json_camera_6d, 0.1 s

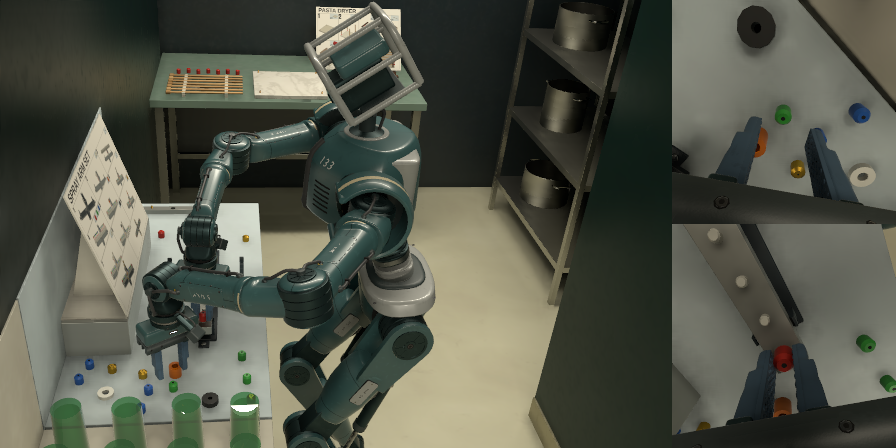R -288 194 1553, -6 86 51, 99 12 -8, 17. L -329 286 1430, -5 86 51, -79 27 -55, 41. Base. Camera 1043, 6 -86 -50
{"right": {"position": [-0.288, 0.194, 1.553], "rotation": [0.130, -0.499, 0.857, 0.990, 0.116, -0.083], "gripper": 0.017}, "left": {"position": [-0.329, 0.286, 1.430], "rotation": [0.609, 0.429, -0.667, -0.792, 0.274, -0.546], "gripper": 0.041}, "base": [0.000, 0.000, 0.000]}

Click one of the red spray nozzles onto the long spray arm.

{"right": {"position": [-0.288, 0.201, 1.557], "rotation": [0.130, -0.499, 0.857, 0.990, 0.116, -0.083], "gripper": 0.000}, "left": {"position": [-0.329, 0.286, 1.430], "rotation": [0.609, 0.429, -0.667, -0.792, 0.274, -0.546], "gripper": 0.041}, "base": [0.000, 0.000, 0.000]}
